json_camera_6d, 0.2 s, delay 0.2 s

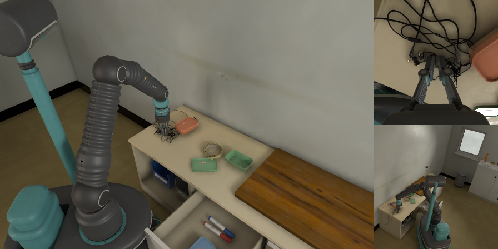R -115 38 1379, 4 79 61, 100 -5 -1, 8. Camera 1282, -4 -79 -61
{"arm": {"position": [-0.115, 0.038, 1.379], "rotation": [-0.019, -0.608, 0.794, 0.999, -0.046, -0.010], "gripper": 0.008}}

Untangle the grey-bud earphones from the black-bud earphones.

{"arm": {"position": [-0.115, 0.039, 1.380], "rotation": [-0.019, -0.608, 0.794, 0.999, -0.045, -0.010], "gripper": 0.003}}
